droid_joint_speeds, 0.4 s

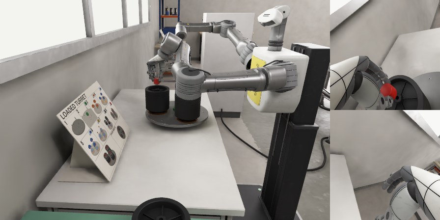R joints 109 100 -108 87 -102 70 -119, 582 -612 235, 0 0 -100, 63 -78 0, 62, tips 12 11 134, 25 90 135, 7 90 135, -11 44 71. L joints 83 34 -57 109 63 -82 53, 630 -72 235, 1 0 -100, -80 59 -1, 24, tips 15 -30 134, 26 -70 136, 6 -69 135, -11 -46 60. Torso joints 674. Base. Camera 511 1188 568, 5 -92 -38, -100 -6 0

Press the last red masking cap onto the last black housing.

[0.00, 0.01, 0.00, 0.00, 0.00, 0.00, 0.00, 0.40, 0.000, 0.000, 0.000, 0.000, 0.000, 0.000, 0.000, 0.000, 0.000, 0.000, 0.000, 0.000, -0.02, 0.00, -0.02, 0.03, -0.03, 0.01, 0.01, 0.92, -0.003, -0.003, 0.000, 0.000, 0.000, 0.000, 0.000, 0.000, 0.000, 0.000, 0.000, 0.000, 0.000, 0.000, 0.000, 0.000]
